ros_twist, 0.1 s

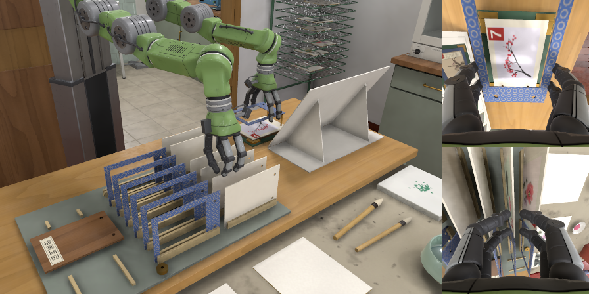R 691 -440 148, 18 -10 -98, 85 -48 21, 14, tips 18 -15 147, 18 15 146, -18 15 146, -18 -15 146. L 629 69 87, 0 0 -100, -87 50 0, 119, tips 18 68 147, 18 -68 147, -18 -67 147, -18 67 147. Base. Camera 979 -1184 651, -33 81 -49, 92 39 2

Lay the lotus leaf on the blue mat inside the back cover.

right_twist: {linear: {x: 0.001, y: 0.000, z: -0.044}, angular: {x: 0.00, y: 0.00, z: 0.00}}
right_gripper: {position: 0.008}
right_thumb: {thumb_x: 0.000, thumb_y: 0.025, thumb_z: 0.000}
right_index: {index_x: 0.000, index_y: -0.020, index_z: 0.000}
right_middle: {middle_x: 0.000, middle_y: -0.020, middle_z: 0.000}
right_ring: {ring_x: 0.000, ring_y: 0.021, ring_z: 0.000}
left_twist: {linear: {x: 0.033, y: 0.061, z: -0.016}, angular: {x: -0.04, y: 0.00, z: 0.00}}
left_gripper: {position: 0.104}
left_thumb: {thumb_x: 0.000, thumb_y: 0.000, thumb_z: 0.000}
left_index: {index_x: 0.000, index_y: 0.000, index_z: 0.000}
left_middle: {middle_x: 0.000, middle_y: 0.000, middle_z: 0.000}
left_ring: {ring_x: 0.000, ring_y: 0.000, ring_z: 0.000}
cmd_vel: {linear: {x: 0.000, y: 0.000}, angular: {z: 0.00}}
